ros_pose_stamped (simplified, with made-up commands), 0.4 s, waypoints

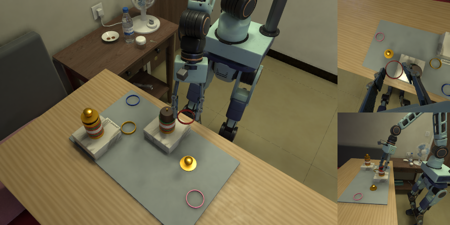R 532 52 186, 30 14 -94, 42 -91 0, 58. Base. Camera 1002 274 830, -53 -33 -78, -53 85 0
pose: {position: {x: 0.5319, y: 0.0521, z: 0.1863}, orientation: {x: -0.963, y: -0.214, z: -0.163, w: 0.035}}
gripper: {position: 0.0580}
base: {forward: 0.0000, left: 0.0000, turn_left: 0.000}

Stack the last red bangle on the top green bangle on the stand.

pose: {position: {x: 0.5352, y: -0.0086, z: 0.2038}, orientation: {x: -0.979, y: -0.115, z: -0.166, w: 0.019}}
gripper: {position: 0.0542}
